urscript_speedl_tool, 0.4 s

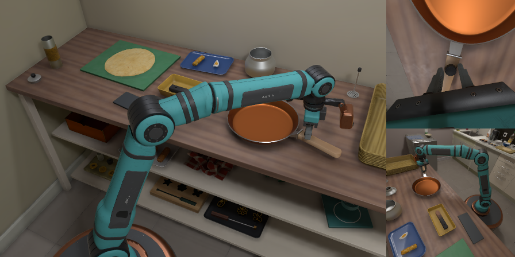R 346 959 1002, 0 100 0, 28 0 96, 34. Camera 1034, -5 67 74, 100 7 0

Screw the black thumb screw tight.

speedl(in_tool([0.000, -0.001, 0.001, 0.00, -0.01, -2.02]), a=5)
rq_move(175)
